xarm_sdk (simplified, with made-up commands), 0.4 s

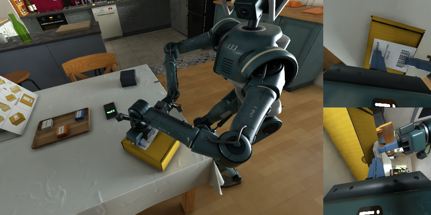R 489 210 841, 54 81 -23, 13 19 97, 0. L 539 289 839, 18 -12 -98, -56 -83 0, 0. Base. Camera 407 706 1392, 4 -75 -66, -100 3 -9
right.set_servo_cartesian([489.3, 210.1, 840.9, 103.5, 0.1, 146.3])
right.set_gripper_position(0)
left.set_servo_cartesian([538.8, 288.5, 839.3, -179.9, -12.1, -34.0])
left.set_gripper_position(0)
base.move(0.0, 0.0, 0.0)

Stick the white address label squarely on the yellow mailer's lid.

right.set_servo_cartesian([489.5, 210.2, 840.6, 103.5, 0.0, 146.3])
right.set_gripper_position(70)
left.set_servo_cartesian([538.6, 289.1, 837.2, -179.9, -12.0, -34.0])
base.move(0.1, 0.1, 0.0)
